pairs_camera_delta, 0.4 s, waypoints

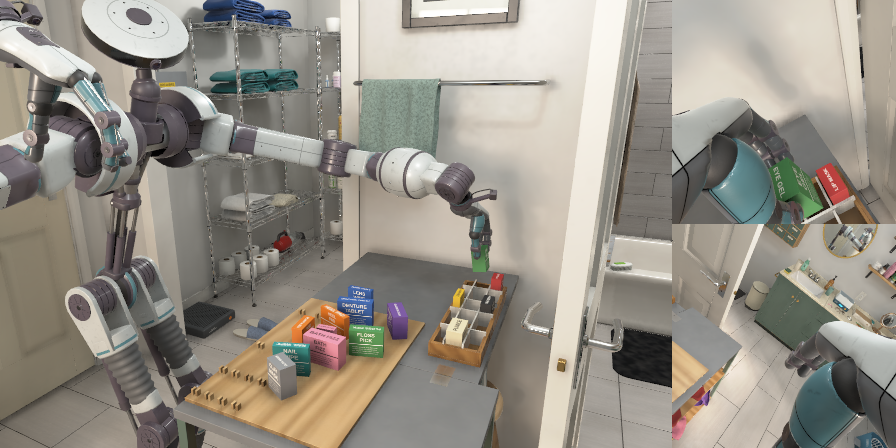R -352 -96 666, 1 95 30, 95 8 -31, 119, tips 21 -14 152, 30 130 154, 6 130 155. L 422 75 1459, 14 97 21, -48 25 -84, 42, tips 22 -26 153, 34 -88 154, 9 -88 154. Base. Camera 1490, -1 -96 -29

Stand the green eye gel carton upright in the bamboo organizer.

R: position x=+0 y=+0 z=+0 rotation rx=+0.1 ry=+0.0 rz=+0.0 | L: position x=+11 y=+6 z=+14 rotation rx=+0.5 ry=-2.9 rz=-0.9 grip=-14 thumb thumb_x=+1 thumb_y=-12 thumb_z=-3 index index_x=-1 index_y=+6 index_z=-1 middle middle_x=+0 middle_y=+7 middle_z=-2 | base forward=+0 left=+0 turn_left=+0.0
